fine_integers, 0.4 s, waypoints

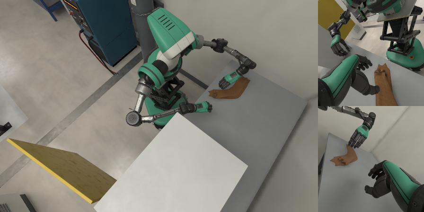R 471 -87 944, 25 34 -91, 55 72 42, 31, tips 15 24 124, 21 70 125, 4 70 125, -13 70 122, -28 72 109. L 476 189 943, 0 0 -100, 48 88 0, 67, tips 15 -6 124, 21 -88 126, 4 -88 125, -13 -88 121, -27 -90 109. Base. Camera 539 -602 1993, -30 28 -91, 76 65 -5
47128,-8747,94411,9396,27901,6136,3078,1490,2415,12418,2101,6998,12519,392,6989,12527,-1295,7008,12154,-2760,7242,10941,47643,18862,94264,-7796,-30401,-9,6728,1481,-578,12425,2142,-8788,12554,357,-8825,12530,-1295,-8826,12148,-2696,-8953,10906,0,0,0

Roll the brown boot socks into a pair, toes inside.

47272,-9264,94476,9224,27956,6211,3074,1502,2392,12421,2098,6948,12519,395,6995,12524,-1293,7013,12151,-2763,7257,10942,47348,18269,94327,-8325,-30257,-9,6747,1484,-550,12423,2138,-8808,12553,360,-8846,12532,-1291,-8808,12148,-2701,-8995,10910,23,21,0
